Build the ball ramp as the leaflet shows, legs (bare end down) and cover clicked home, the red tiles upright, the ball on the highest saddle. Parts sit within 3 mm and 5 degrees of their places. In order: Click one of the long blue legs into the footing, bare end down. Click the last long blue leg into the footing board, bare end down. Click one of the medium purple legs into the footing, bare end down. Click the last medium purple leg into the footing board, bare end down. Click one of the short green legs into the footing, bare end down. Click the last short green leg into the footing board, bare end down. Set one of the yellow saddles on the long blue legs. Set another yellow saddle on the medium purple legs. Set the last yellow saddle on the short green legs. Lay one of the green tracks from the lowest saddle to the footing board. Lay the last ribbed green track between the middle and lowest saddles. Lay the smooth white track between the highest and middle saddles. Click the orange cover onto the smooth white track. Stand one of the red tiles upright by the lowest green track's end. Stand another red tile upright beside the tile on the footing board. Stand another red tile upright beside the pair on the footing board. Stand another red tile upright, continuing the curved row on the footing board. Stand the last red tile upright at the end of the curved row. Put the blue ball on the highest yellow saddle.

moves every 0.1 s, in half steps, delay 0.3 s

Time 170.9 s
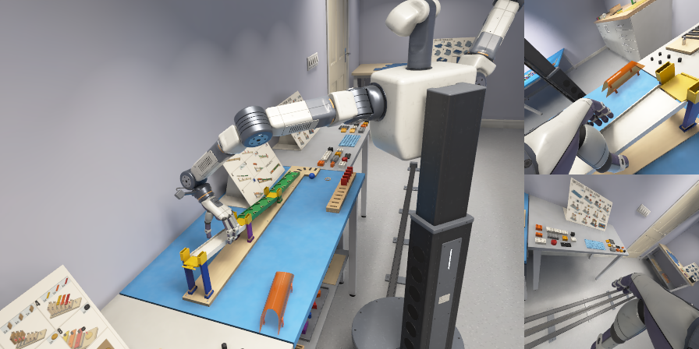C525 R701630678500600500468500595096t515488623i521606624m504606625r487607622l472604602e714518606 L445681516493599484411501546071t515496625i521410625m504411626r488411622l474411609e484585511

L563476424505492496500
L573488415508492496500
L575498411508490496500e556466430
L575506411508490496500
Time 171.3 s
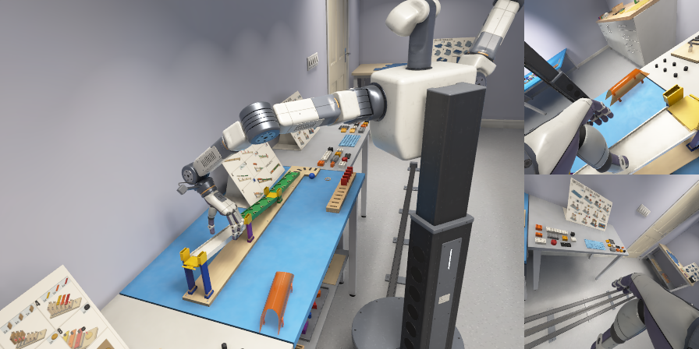C525 R702630678500600500468500595096t515488623i521606624m504606625r487607622l472604602e714518606 L452673508494599486410500543072t515497625i521410626m504410626r488409622l473409608e489580501

L575512411508490496500
L575518411508492496500e553480450
L575524411507492498500
L574532413507490498500
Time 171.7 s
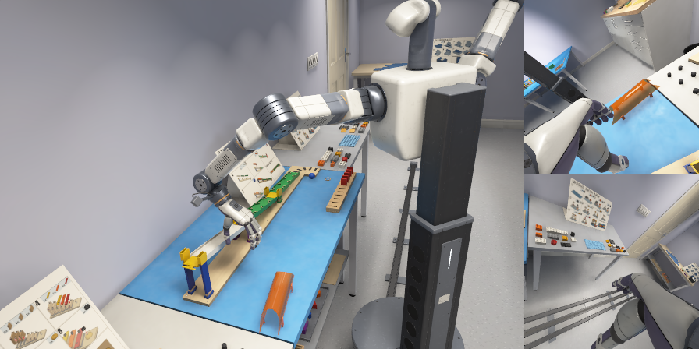C525 R702630678500600500468500595096t515488623i521606624m504606625r487607622l472604602e714518606 L467673490497600492407500537072t515497625i521410626m504410626r488409622l472408608e500572487

L569538417507490498500e542506464
L560546428507492498500
L548552444505494496500
L528548466
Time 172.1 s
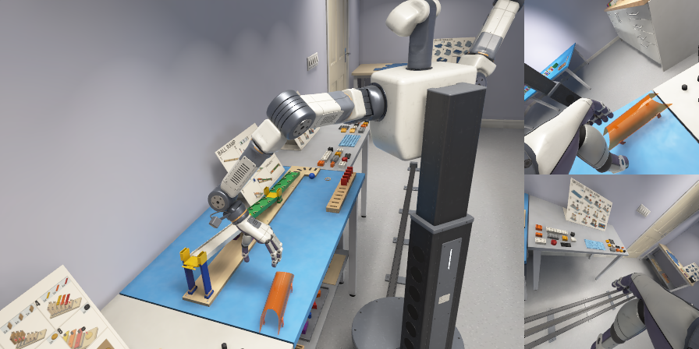C525 R702630678500600500468500595096t515488623i521606624m504606625r487607622l472604602e714518606 L483678473499600497405500532072t515497625i521410626m504410626r488409622l472408608e510569478

L512540484
L502524497500500500500
hold
hold
